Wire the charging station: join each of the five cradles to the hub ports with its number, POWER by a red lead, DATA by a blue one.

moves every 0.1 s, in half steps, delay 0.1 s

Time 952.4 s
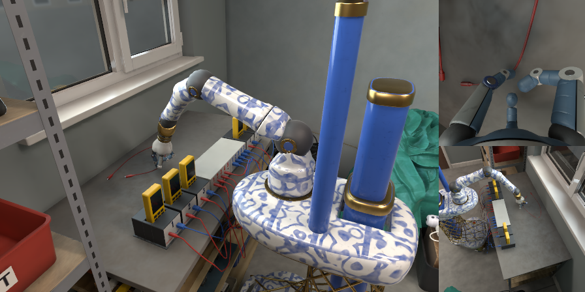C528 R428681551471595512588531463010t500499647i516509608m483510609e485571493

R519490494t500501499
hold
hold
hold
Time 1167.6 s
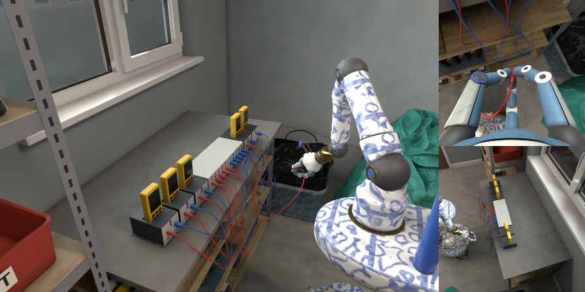C528 R582690547449568552585531542005t500491645i510506646m490505646e607568498

R510472523521488500500
R507472523521488500500
R501476523521486500500
R497480524521486500500
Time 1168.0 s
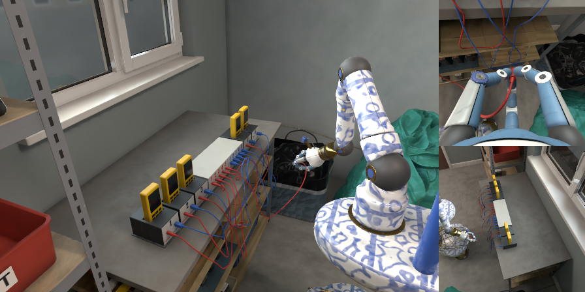C528 R584684552444560557580523555005t500491645i510506646m490505646e609568499

R497484524521486500500
R495484525521488497500
R491488526521488497500
R487490527521486500500
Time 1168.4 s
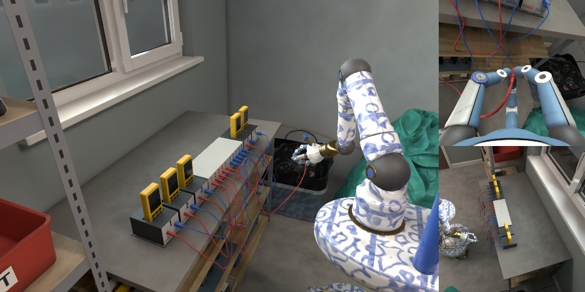C528 R583680558438551560574513566005t500491645i510506646m490505646e609571501

R487492527521486500500
R485492526521486500500
R485492526521488500500
R487492527521488500500
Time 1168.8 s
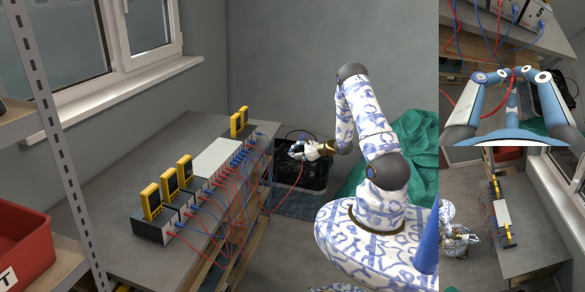C528 R579678564432542560567501574005t500491645i510506646m490505646e609575504

R485492529523486499500
R485492529523486499500
R487492527520488499500
R487492527520488499500
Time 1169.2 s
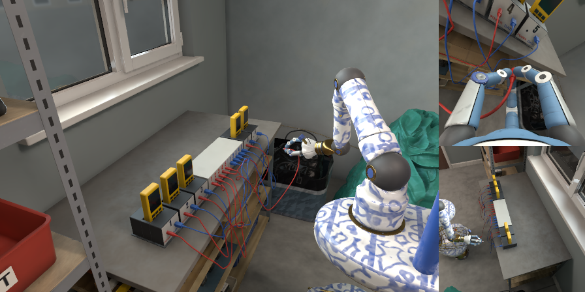C528 R576676570426533559559488580005t500491645i510506646m490505646e609580508

R484492527521486500500
R485492529521486500500
R485494529521488500500
R485492529521488500500
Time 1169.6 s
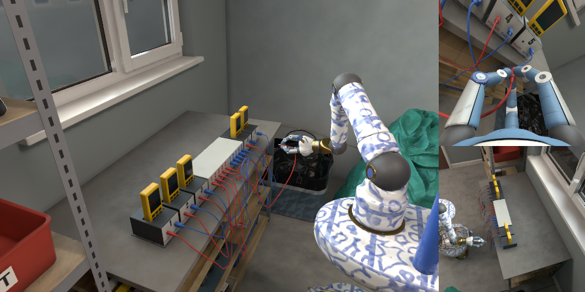C528 R572674577421524556550475583005t500491645i510506646m490505646e609586511

R487492527523486499500
R487492527521486497500
R484492530523488499500
R482492528521488500500
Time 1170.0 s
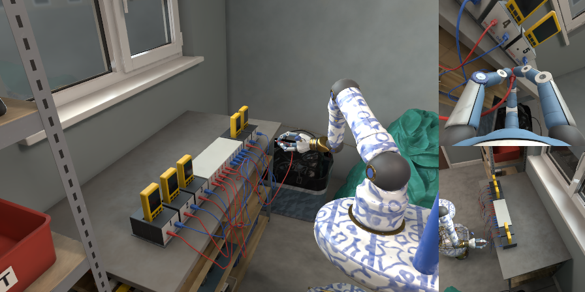C528 R569672583415517550541461582005t500491645i510506646m490505646e609592514

R487494525518488500500
R492494518513492500500
R495496510507496499500
hold
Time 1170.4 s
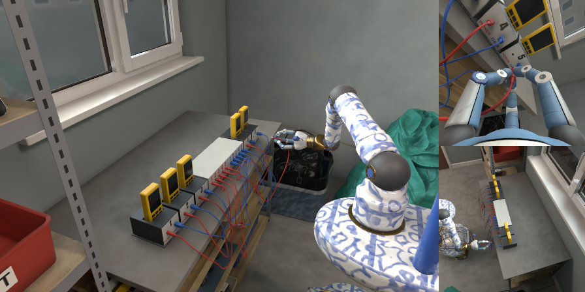C528 R566671587412511545535451580005t500491645i510506646m490505646e609597515

hold
hold
hold
hold
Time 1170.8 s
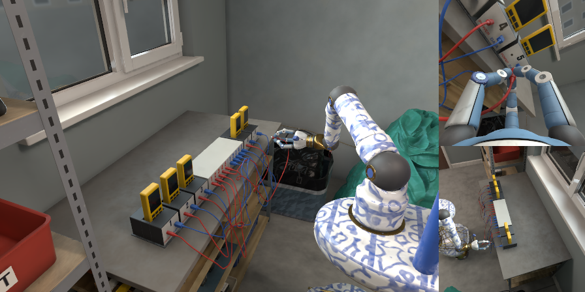C528 R566671587411511545535450580005t500491645i510506646m490505646e609597515

R490502506
R476506512
R460510518497498497500
R454510523499498496500
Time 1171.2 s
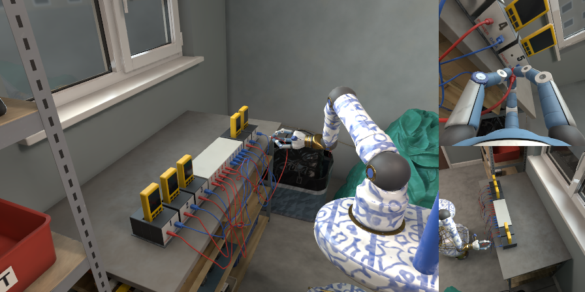C528 R563672589411511545534450580005t500491645i510506646m490505646e607599516

R453510525499498496500
R456510522
R465506517499500498500
R474504512
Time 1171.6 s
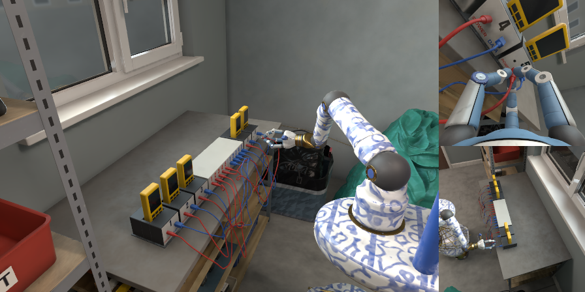C528 R553674595411514543532450581005t500491645i510506646m490505646e603603516

R481502508
R487502506
hold
hold
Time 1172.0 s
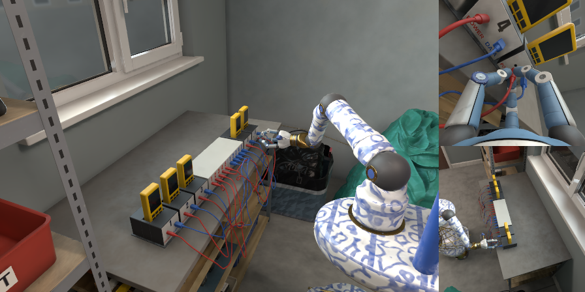C528 R549675596411514543531451581005t500491645i510506646m490505646e601605516

hold
R498500504
R497500505
R494500505
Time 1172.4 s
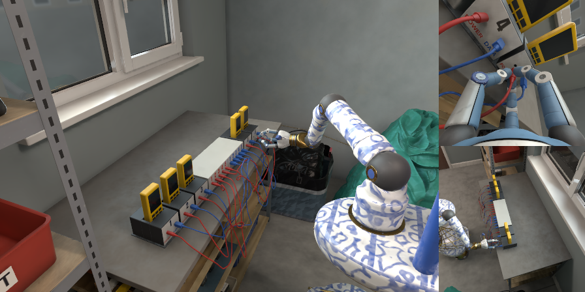C528 R548675597411514543532451581005t500491645i510506646m490505646e601605516

R494500505
R494500505
R494500505
hold
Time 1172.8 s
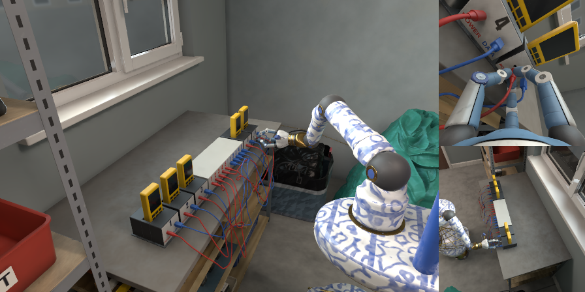C528 R547675598411514543532451581005t500491645i510506646m490505646e601606517

hold
hold
hold
hold
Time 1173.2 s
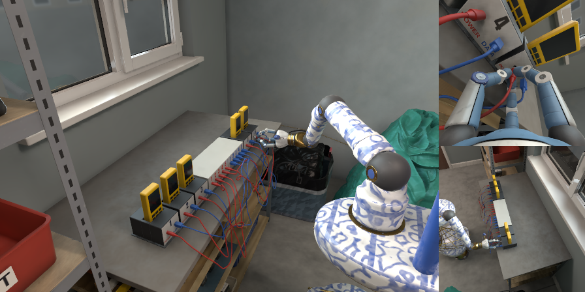C528 R547675598411514543532451581005t500491645i510506646m490505646e601606517

hold
hold
hold
hold
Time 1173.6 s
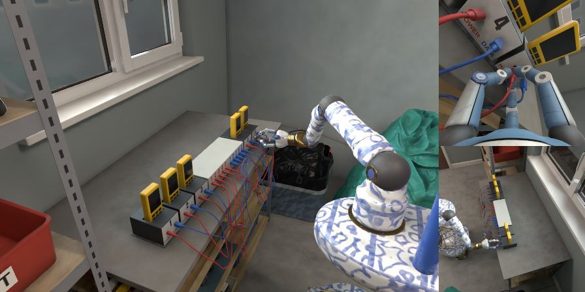C528 R547675598411514543532451581005t500491645i510506646m490505646e601606517

hold
hold
hold
hold
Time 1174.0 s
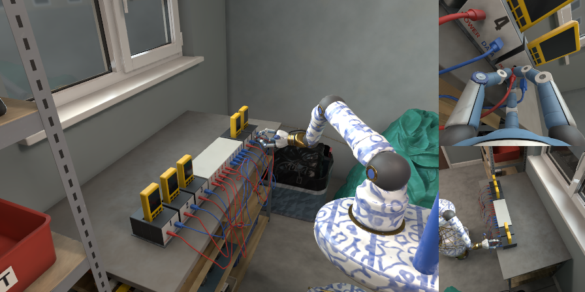C528 R547675598411514543532451581005t500491645i510506646m490505646e601606517

hold
hold
R497498500
hold
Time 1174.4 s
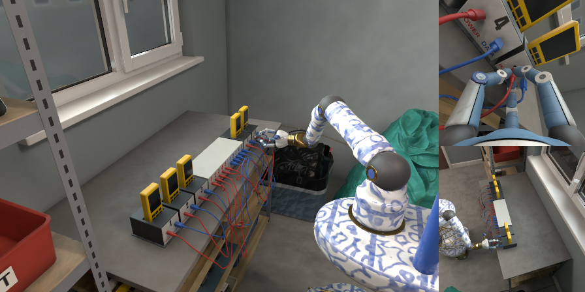C528 R547675598411514543532451581005t500491645i510506646m490505646e601606517

R496498501
R495498504
R494498502
R494498502
